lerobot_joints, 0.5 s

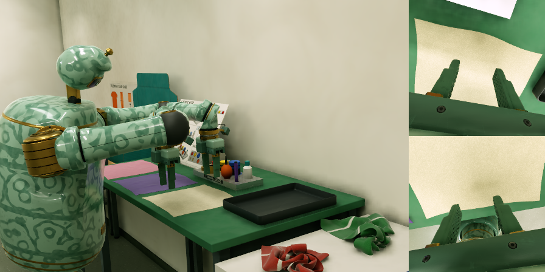R joints 109 -9 -92 96 -116 103 41, 351 125 922, 0 0 -100, 53 -85 -1, 49. L joints 102 47 -85 108 128 -115 -49, 498 214 928, 1 0 -100, 54 -84 1, 51. Torso joints 236. Base. Camera 484 -1372 1336, 0 98 -17, 100 -1 -5
{"right_j1.pos": 109.1, "right_j2.pos": -9.5, "right_j3.pos": -92.4, "right_j4.pos": 95.9, "right_j5.pos": -116.1, "right_j6.pos": 103.4, "right_j7.pos": 40.5, "right_grip.pos": 44, "left_j1.pos": 101.9, "left_j2.pos": 47.2, "left_j3.pos": -85.3, "left_j4.pos": 108.1, "left_j5.pos": 128.4, "left_j6.pos": -115.0, "left_j7.pos": -48.6, "left_grip.pos": 46, "t1.pos": 236.5, "forward.pos": 0.0, "left.pos": 0.0, "turn_left.pos": 0.0}

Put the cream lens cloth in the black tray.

{"right_j1.pos": 106.7, "right_j2.pos": -9.6, "right_j3.pos": -94.4, "right_j4.pos": 96.0, "right_j5.pos": -117.7, "right_j6.pos": 101.4, "right_j7.pos": 41.7, "right_grip.pos": 44, "left_j1.pos": 98.4, "left_j2.pos": 46.8, "left_j3.pos": -85.2, "left_j4.pos": 107.6, "left_j5.pos": 124.2, "left_j6.pos": -112.7, "left_j7.pos": -50.0, "left_grip.pos": 46, "t1.pos": 236.5, "forward.pos": -0.1, "left.pos": 0.0, "turn_left.pos": 0.0}
